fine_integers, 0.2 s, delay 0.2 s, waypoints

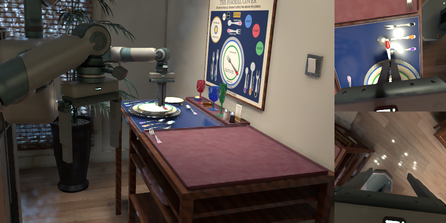R 274 -550 222, 0 0 -100, -77 -64 0, 128. L 599 416 93, 1 -9 -100, -99 -17 1, 7. Base. Camera 305 -1357 532, 17 95 -26, 98 -17 4
27428,-55039,22152,-28454,13297,12,12800,59881,41611,9269,23504,-19880,1000,709,0,0,0

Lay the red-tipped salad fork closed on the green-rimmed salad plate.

27436,-55027,22176,-28454,13299,13,12800,58253,51723,7959,17718,-24689,1028,0,-6,-6,3
